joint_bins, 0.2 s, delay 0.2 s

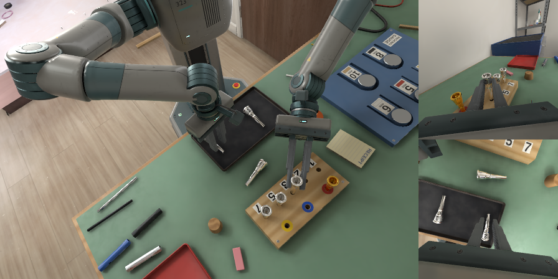R joints 121 35 -117 108 -69 75 -134, 569 -178 50, 0 0 -100, 32 -95 0, 24. L joints 112 16 -131 98 -13 -32 -46, 794 -76 94, 74 -63 -25, -65 -76 -2, 20. Torso joints 545. Camera 944 -270 735, -50 9 -86, 45 88 -17

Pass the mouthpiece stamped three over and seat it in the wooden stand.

126 128 125 129 125 124 129 48 124 128 129 127 125 127 128 0 128
